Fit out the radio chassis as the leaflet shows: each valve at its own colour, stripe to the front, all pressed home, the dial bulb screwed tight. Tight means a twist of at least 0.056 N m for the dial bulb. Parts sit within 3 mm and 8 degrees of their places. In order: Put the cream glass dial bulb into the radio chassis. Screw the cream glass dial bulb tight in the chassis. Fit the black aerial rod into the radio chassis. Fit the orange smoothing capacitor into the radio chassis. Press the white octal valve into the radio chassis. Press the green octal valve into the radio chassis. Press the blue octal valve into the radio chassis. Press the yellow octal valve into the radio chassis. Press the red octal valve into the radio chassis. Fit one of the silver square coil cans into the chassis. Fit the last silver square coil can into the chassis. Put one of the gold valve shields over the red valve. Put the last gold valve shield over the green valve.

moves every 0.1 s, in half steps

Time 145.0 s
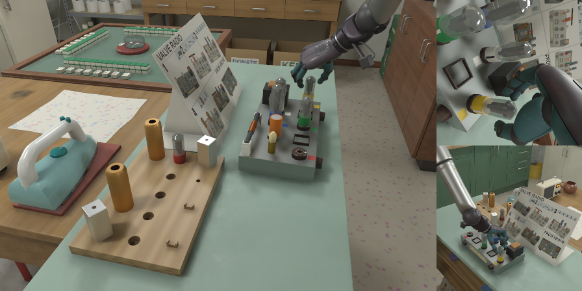C534 R567597478506587548400508499039t515520624i524574625m507574625r490540566l479539560e590479403

R501432497501492502500
R499416494501484502500
R481416482502472504500
R458430466503462505500
R428456449503460505500
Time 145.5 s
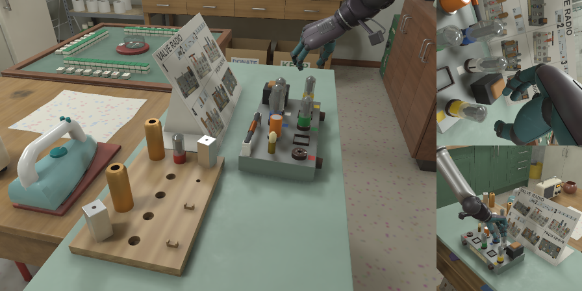C534 R562582475497587550402506483039t515520624i524574625m507574625r490540566l479539560e593471397

R406482435503462505500
R393500426503464505500
R389512421503464507500
R387518422503462507500
R387520422503462507500
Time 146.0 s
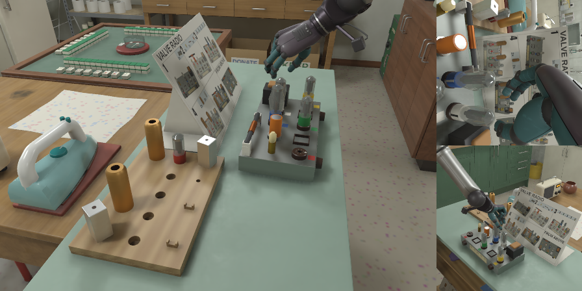C534 R540583461480585549409503459039t515520624i524574625m507574625r490540566l479539560e589471393

R387518422505462506500
R386520420503462507500
R386520420503462505500
R387520422503462505500
R385520423503462505500
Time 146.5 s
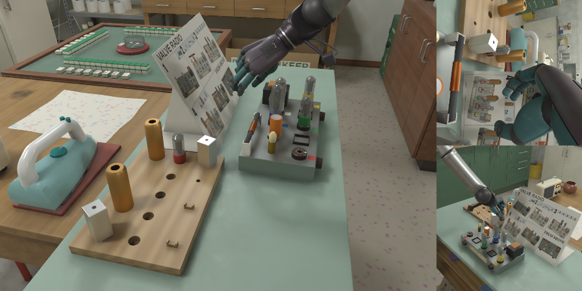C534 R516587445465583543423501436039t515520624i524574625m507574625r490540566l479539560e582476391

R385520423503462507500
R386518425503462507500
R387520422503464507500
R388520424504466505500
R388520424503470505500
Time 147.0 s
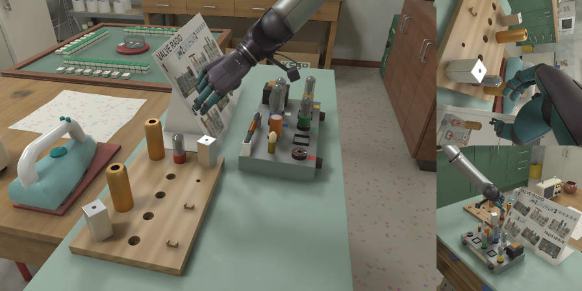C534 R492591430452581535441500419039t515520624i524574625m507574625r490540566l479539560e572484389

R395520430503470505500
R407522437503468505500
R436526457503472505500
R465526477503480505500
R489518490502488504500
